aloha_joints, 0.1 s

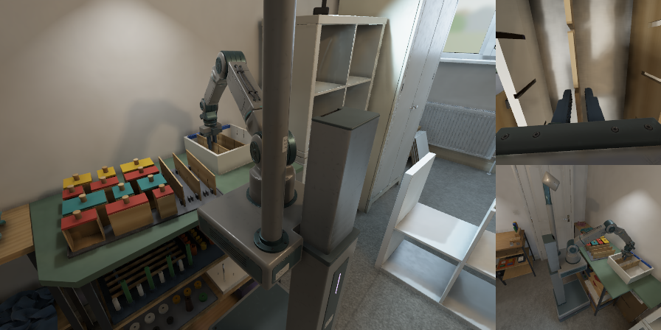R joints 19 53 5 79 -5 47 -12, 647 -176 79, 1 0 -100, -3 -100 0, 20. Torso joints 611. Base. Camera -382 501 617, 65 -59 -48, -68 -74 -2
[0.340, 0.927, 0.079, 1.385, -0.084, 0.827, -0.202, 0.18, 0.611, 0.000, 0.000, 0.000]

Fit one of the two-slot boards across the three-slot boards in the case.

[0.340, 0.851, 0.083, 1.395, -0.078, 0.892, -0.203, 0.18, 0.611, 0.000, 0.000, 0.000]
